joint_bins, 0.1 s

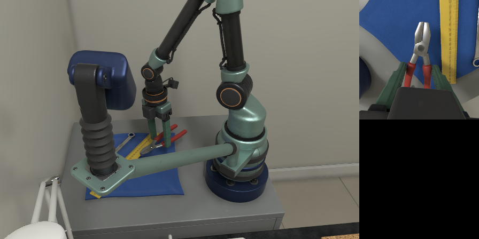R joints -15 7 144 35 -71, 231 63 65, -9 -2 -100, 99 -7 -9, 48. Camera -267 636 728, 47 -63 -61, -79 -62 3

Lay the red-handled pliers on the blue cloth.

112 134 126 124 128 120
